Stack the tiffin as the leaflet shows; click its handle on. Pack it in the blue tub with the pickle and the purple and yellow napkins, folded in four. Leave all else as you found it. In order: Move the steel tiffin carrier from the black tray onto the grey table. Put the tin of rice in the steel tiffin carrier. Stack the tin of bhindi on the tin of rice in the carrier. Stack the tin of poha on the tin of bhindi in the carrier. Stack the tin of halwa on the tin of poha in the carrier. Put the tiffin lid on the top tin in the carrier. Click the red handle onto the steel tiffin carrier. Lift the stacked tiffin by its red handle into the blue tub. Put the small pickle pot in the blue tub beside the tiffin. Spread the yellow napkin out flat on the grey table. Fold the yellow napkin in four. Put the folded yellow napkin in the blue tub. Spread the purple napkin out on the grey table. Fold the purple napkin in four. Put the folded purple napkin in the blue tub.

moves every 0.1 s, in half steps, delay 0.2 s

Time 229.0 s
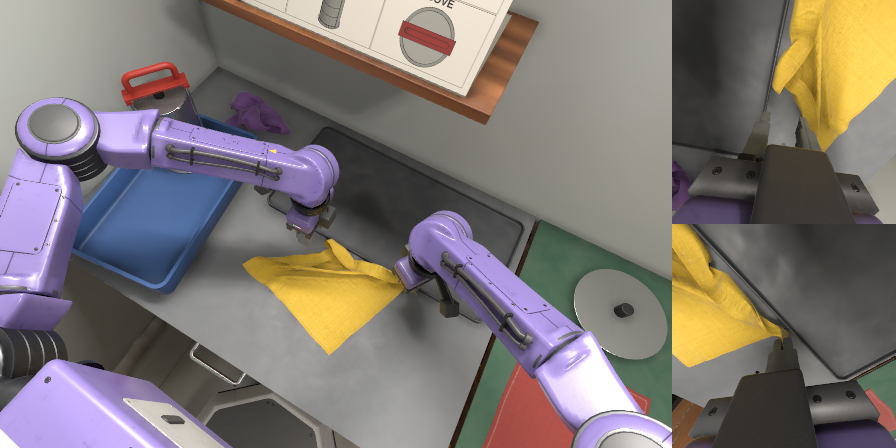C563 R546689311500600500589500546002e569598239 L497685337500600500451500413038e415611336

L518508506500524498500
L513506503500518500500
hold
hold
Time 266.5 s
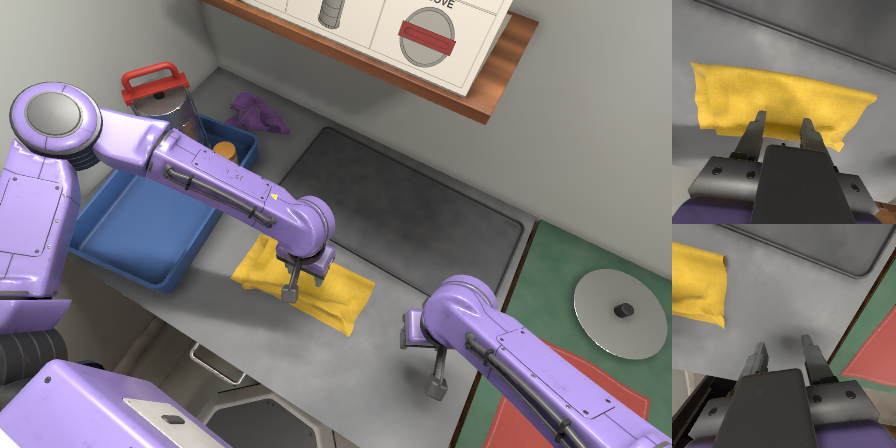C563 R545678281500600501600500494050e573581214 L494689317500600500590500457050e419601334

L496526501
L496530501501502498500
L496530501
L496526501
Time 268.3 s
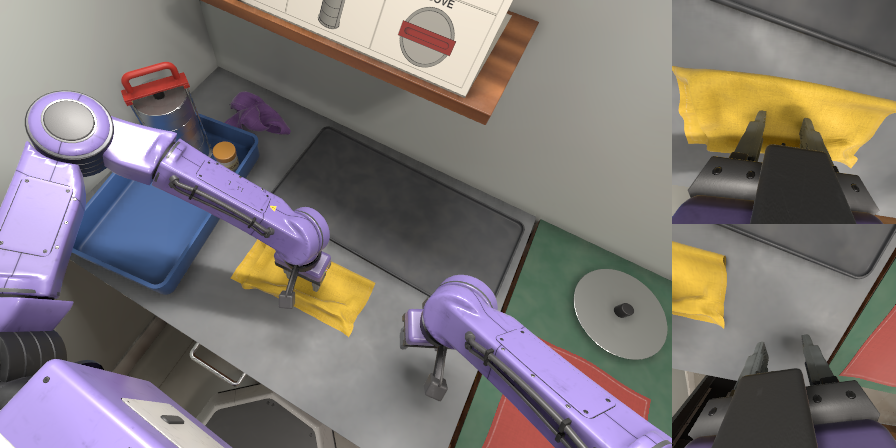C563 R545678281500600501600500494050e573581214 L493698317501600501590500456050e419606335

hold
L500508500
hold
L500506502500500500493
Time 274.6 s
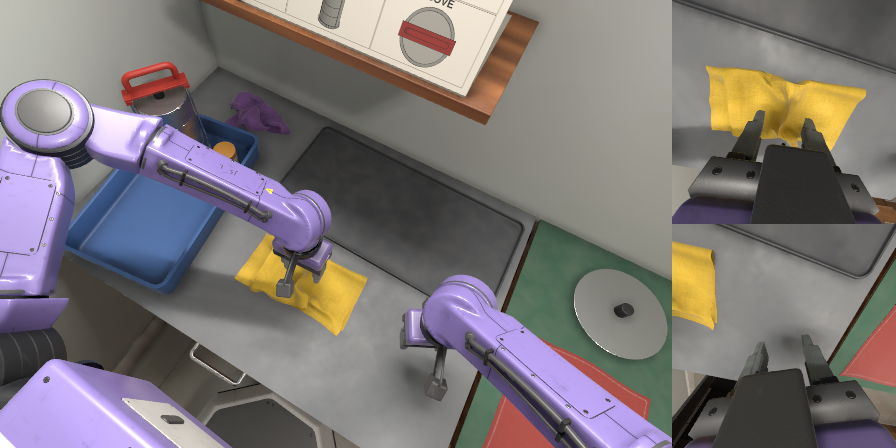C563 R545678281500600501600500494050e573581214 L493688318500600500589500454060e417601334

L498514500
L500520500
L500526500
L500530500
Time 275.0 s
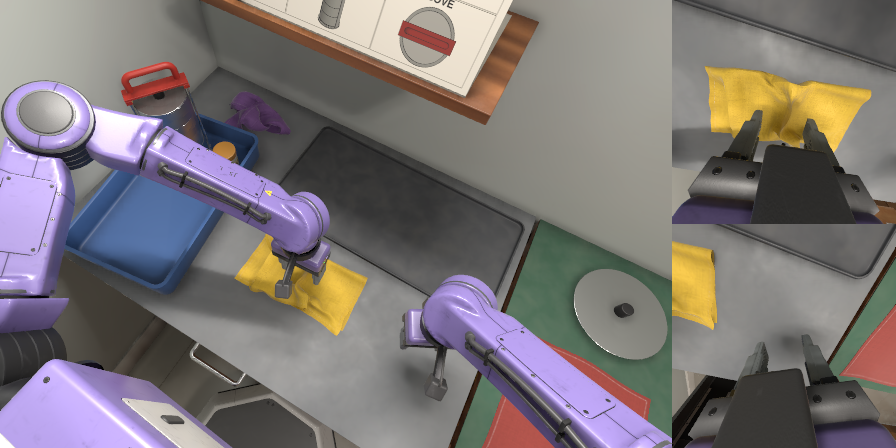C563 R545678281500600501600500494050e573581214 L492690319500600500589500454060e417601334

L500530498
L500528498e503518503
L500522500e503518503
L500514500
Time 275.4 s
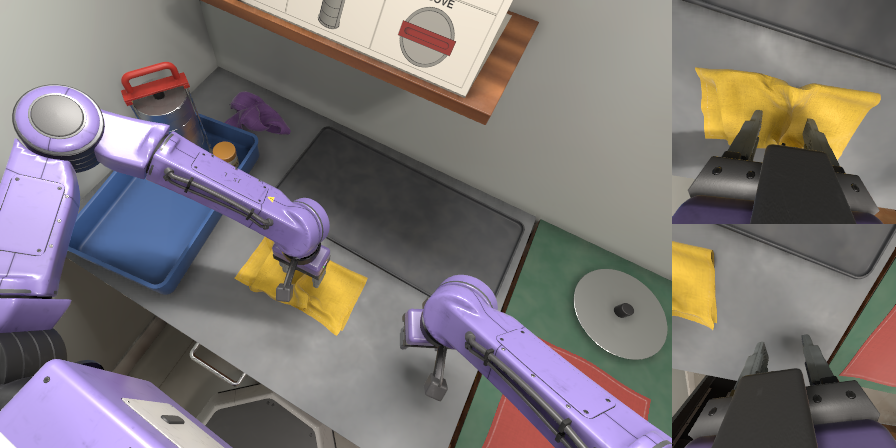C563 R545678281500600501600500494050e573581214 L492695319499600500589500454060e418603335

hold
hold
hold
L500502500
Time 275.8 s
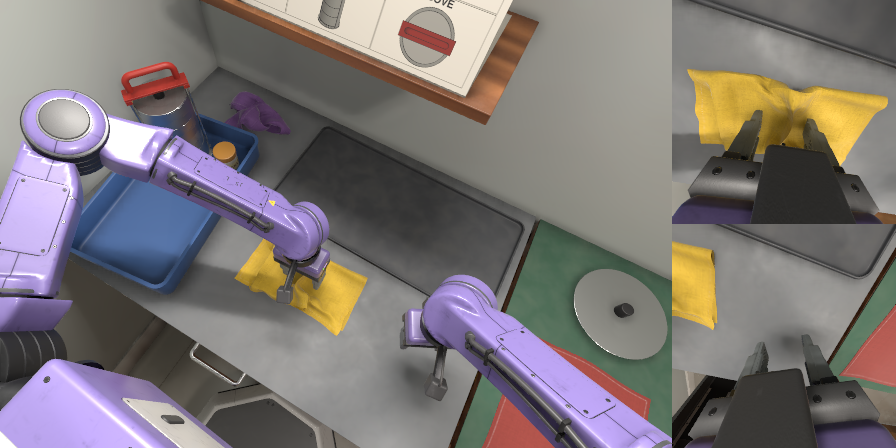C563 R545678281500600501600500494050e573581214 L492697319499600500589500454060e419605335

L500504500
L500506500
L500506500
L500508500
L500508500
L500510500500500500493
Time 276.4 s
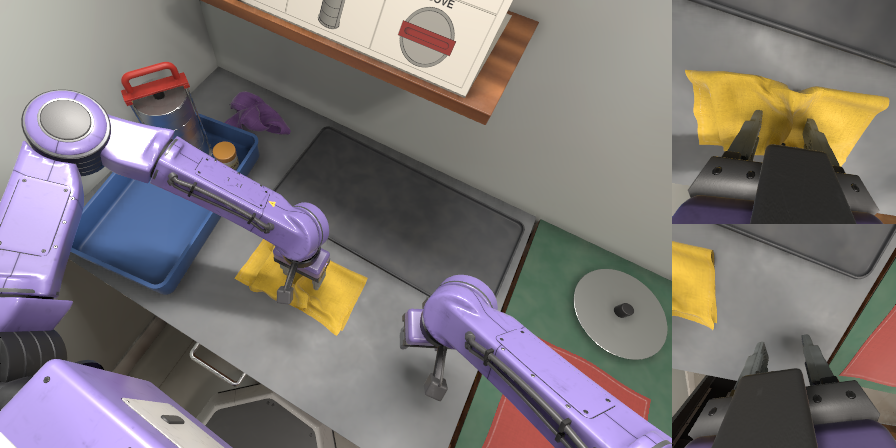C563 R545678281500600501600500494050e573581214 L492698319500600500589500454060e419606335

L500508500
L500508500
hold
L498508500500500500493
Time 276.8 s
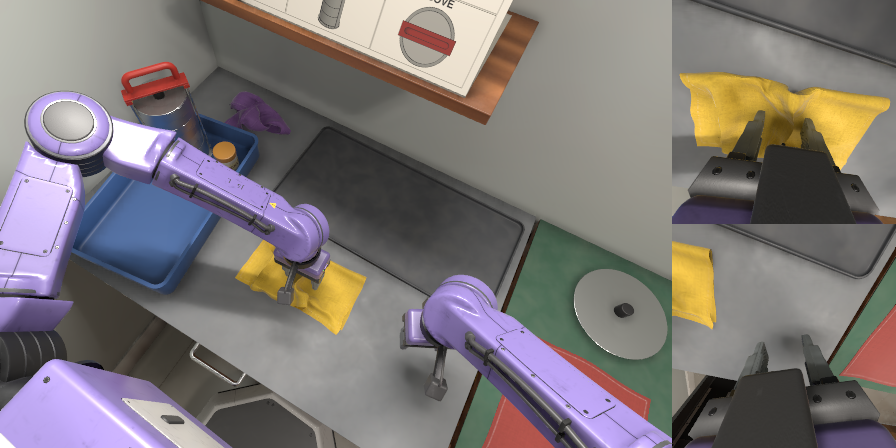C563 R545678281500600501600500494050e573581214 L492699319500600500589500454053e419606335

hold
L499508502500500500494
hold
L500506502500500500494
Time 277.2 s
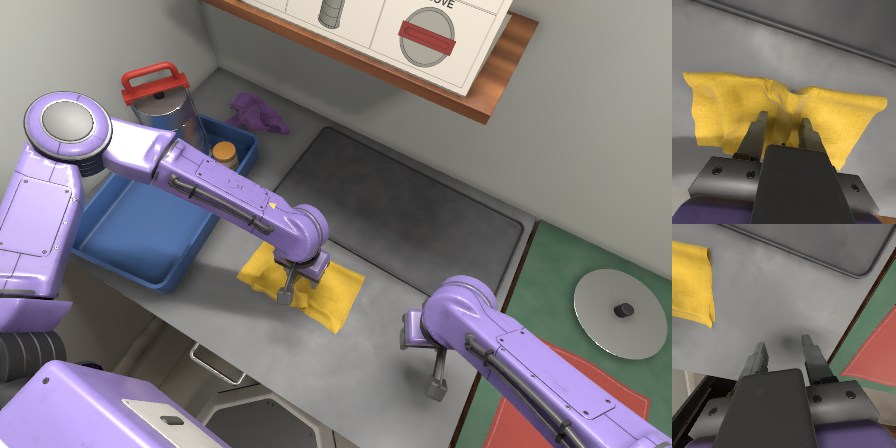C563 R545678281500600501600500494050e573581214 L492699319500600500589500454046e419606335

hold
L500508502500500502494
hold
L500506502500500500493
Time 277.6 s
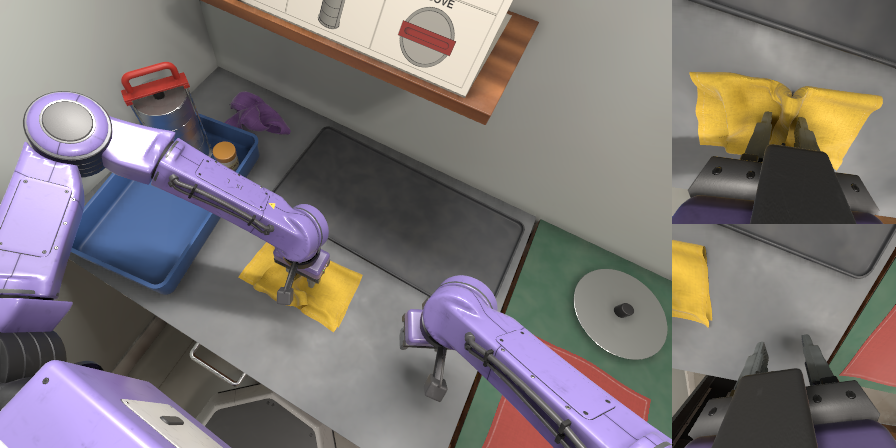C563 R545678281500600501600500494050e573581214 L492699319500600500589500454035e419606335

hold
L499506504500500500494
hold
L499508504500500502495
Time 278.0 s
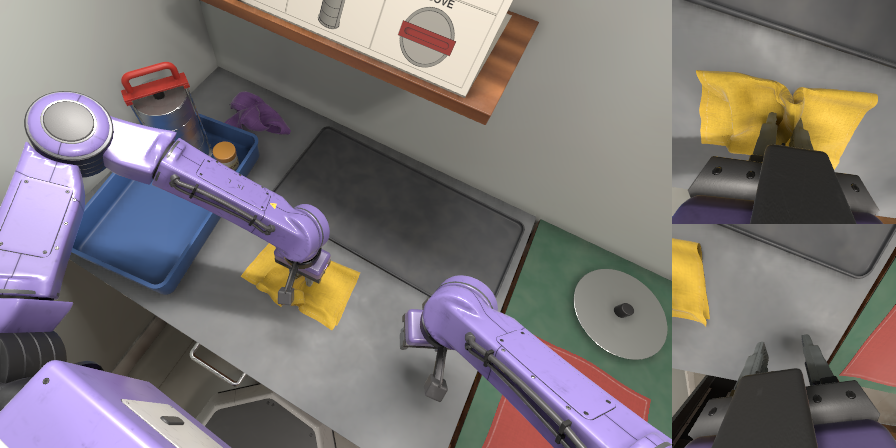C563 R545678281500600501600500494050e573581214 L493699319500600500589500454023e419606335

hold
L500508502500500500495
L501506504
L499508504500500500497
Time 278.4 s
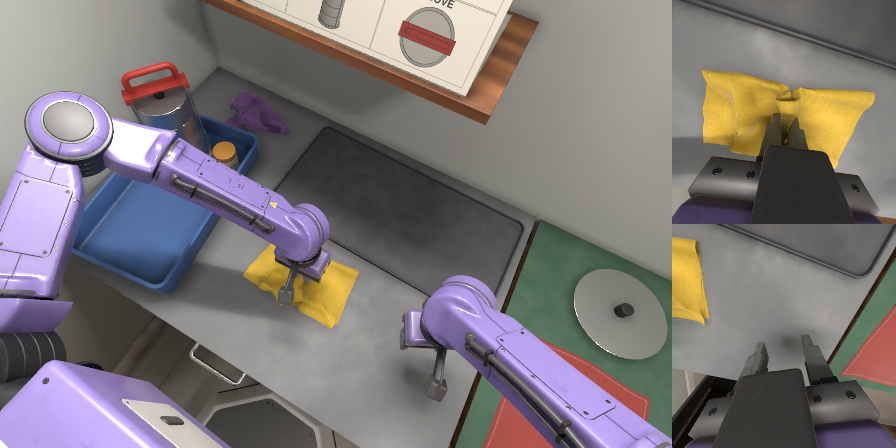C563 R545678281500600501600500494050e573581214 L493699319500600500589500454013e419606335

hold
hold
L500506502
hold
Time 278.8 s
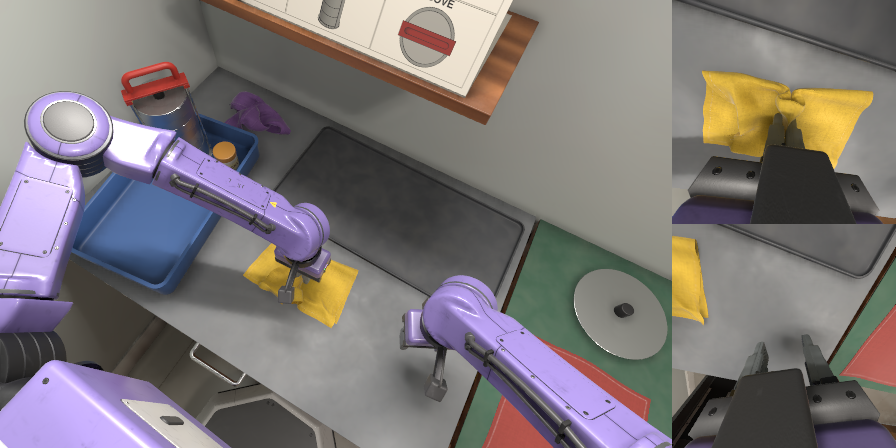C563 R545678281500600501600500494050e573581214 L493699319500600500589500454007e419606335

L501508504
hold
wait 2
L499506504
hold
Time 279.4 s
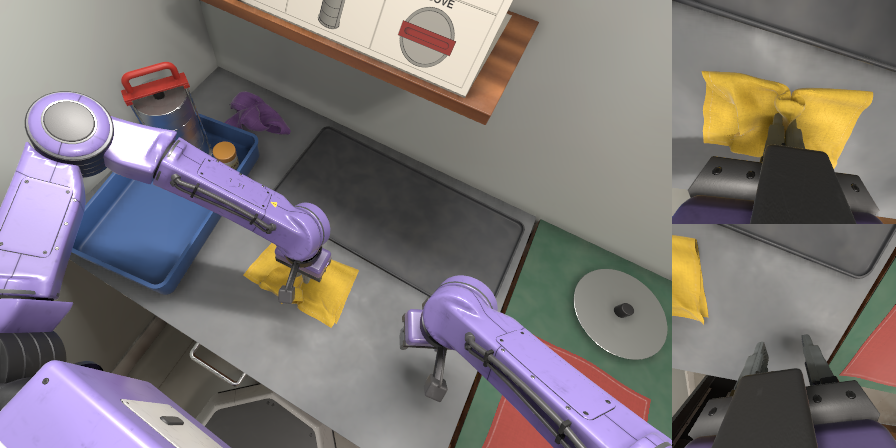C563 R545678281500600501600500494050e573581214 L493699319500600500589500454007e420606335

hold
hold
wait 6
L500500502
hold
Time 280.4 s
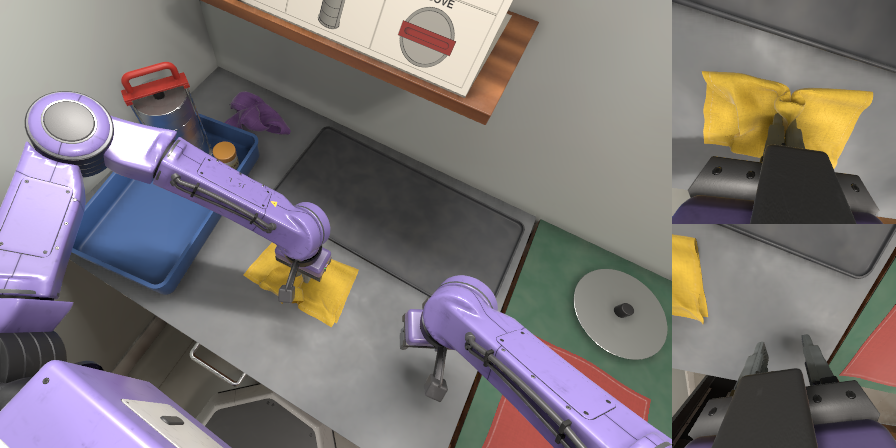C563 R545678281500600501600500494050e573581214 L493699320500600500589500454007e420606335

L500492502
L500482500
L500472500
L500466500
